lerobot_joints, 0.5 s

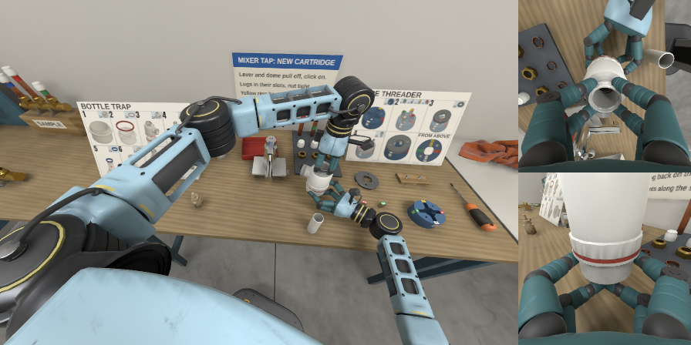R joints 15 13 -19 79 98 -57 4, 529 -8 911, 30 94 -14, 95 -31 0, 57, tips 19 -35 131, 19 39 131, -19 5 123, -19 -5 123. L joints 88 8 -82 66 -94 95 -120, 534 3 1033, 0 -2 -100, -100 -5 0, 16, tips 20 16 128, 19 -17 129, -19 -16 129, -19 17 130. Torso joints 739. Base. Head 25 50. Camera 124 32 1434, 58 27 -77, 42 -91 0
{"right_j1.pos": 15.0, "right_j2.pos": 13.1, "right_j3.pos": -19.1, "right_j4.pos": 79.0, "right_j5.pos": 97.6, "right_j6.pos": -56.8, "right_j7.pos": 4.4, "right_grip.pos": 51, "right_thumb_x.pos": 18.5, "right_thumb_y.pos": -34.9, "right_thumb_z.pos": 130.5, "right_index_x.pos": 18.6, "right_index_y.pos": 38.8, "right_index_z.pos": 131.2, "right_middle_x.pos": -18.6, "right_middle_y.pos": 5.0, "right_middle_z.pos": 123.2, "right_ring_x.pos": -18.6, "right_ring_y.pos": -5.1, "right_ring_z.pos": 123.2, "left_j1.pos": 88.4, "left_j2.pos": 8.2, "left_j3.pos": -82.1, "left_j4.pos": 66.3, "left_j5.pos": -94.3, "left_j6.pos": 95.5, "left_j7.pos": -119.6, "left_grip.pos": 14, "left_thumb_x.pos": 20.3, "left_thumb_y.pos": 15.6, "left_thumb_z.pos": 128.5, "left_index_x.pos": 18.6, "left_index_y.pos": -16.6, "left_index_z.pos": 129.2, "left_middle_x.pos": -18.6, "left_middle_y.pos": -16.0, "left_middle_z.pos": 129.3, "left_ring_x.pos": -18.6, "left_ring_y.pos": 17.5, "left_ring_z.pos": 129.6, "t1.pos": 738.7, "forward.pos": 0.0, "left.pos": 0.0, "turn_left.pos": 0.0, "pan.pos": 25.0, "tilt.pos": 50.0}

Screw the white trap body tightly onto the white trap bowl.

{"right_j1.pos": 15.3, "right_j2.pos": 13.0, "right_j3.pos": -19.1, "right_j4.pos": 78.3, "right_j5.pos": 97.8, "right_j6.pos": -57.2, "right_j7.pos": 4.1, "right_grip.pos": 38, "right_thumb_x.pos": 18.6, "right_thumb_y.pos": 4.4, "right_thumb_z.pos": 115.7, "right_index_x.pos": 18.6, "right_index_y.pos": -18.2, "right_index_z.pos": 103.2, "right_middle_x.pos": -18.6, "right_middle_y.pos": -14.9, "right_middle_z.pos": 109.8, "right_ring_x.pos": -18.6, "right_ring_y.pos": 14.8, "right_ring_z.pos": 109.9, "left_j1.pos": 88.7, "left_j2.pos": 7.9, "left_j3.pos": -82.5, "left_j4.pos": 65.8, "left_j5.pos": -93.8, "left_j6.pos": 95.7, "left_j7.pos": -135.8, "left_grip.pos": 1, "left_thumb_x.pos": 18.5, "left_thumb_y.pos": -10.4, "left_thumb_z.pos": 113.9, "left_index_x.pos": 18.6, "left_index_y.pos": 24.6, "left_index_z.pos": 99.4, "left_middle_x.pos": -18.6, "left_middle_y.pos": 24.7, "left_middle_z.pos": 99.3, "left_ring_x.pos": -18.6, "left_ring_y.pos": -24.5, "left_ring_z.pos": 99.8, "t1.pos": 738.7, "forward.pos": -0.1, "left.pos": -0.1, "turn_left.pos": 0.0, "pan.pos": 25.0, "tilt.pos": 50.0}
